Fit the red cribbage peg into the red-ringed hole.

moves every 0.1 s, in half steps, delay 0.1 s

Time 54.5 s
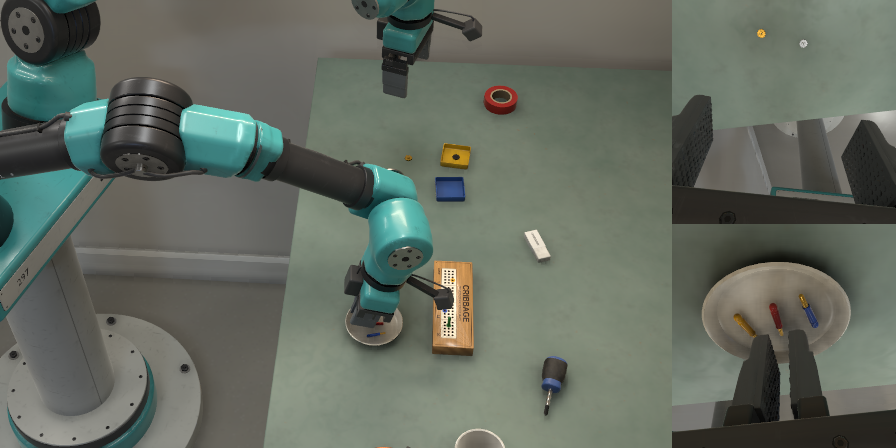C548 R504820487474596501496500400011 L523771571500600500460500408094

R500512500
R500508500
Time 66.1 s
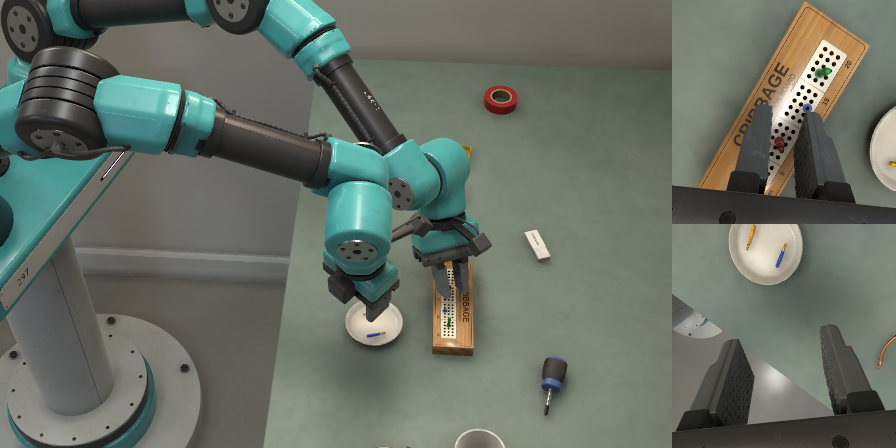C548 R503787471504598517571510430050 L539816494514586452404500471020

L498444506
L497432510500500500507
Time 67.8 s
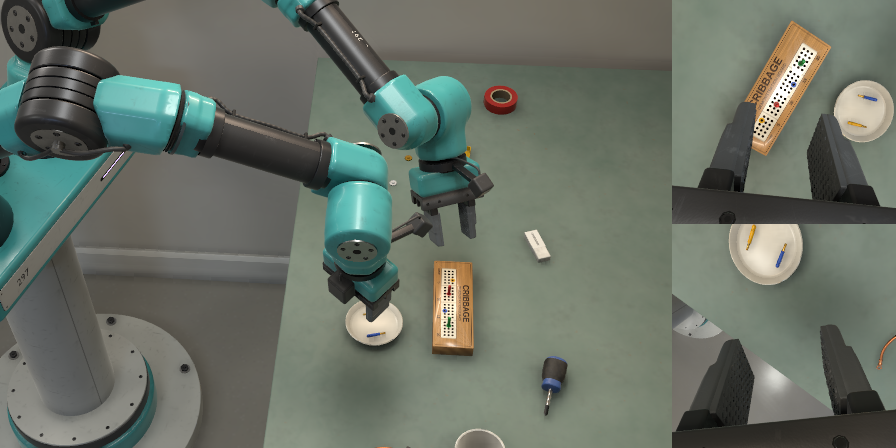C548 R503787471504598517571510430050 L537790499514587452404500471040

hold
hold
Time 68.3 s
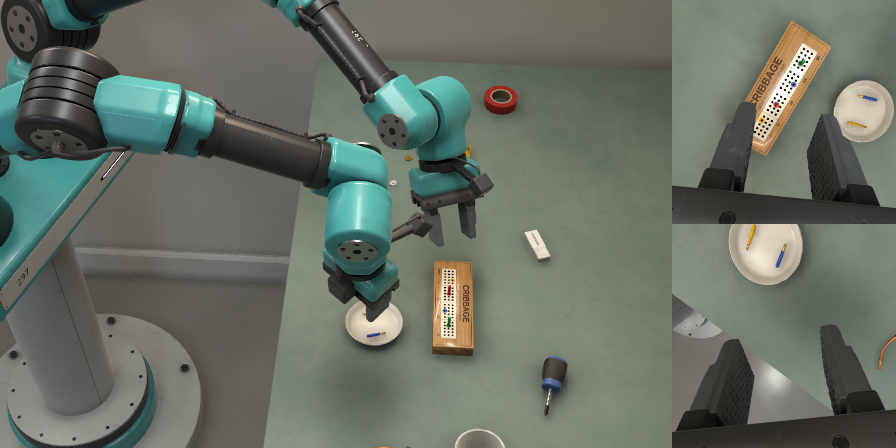C548 R503787471504598517571510430050 L537790499514587452404500471040

done
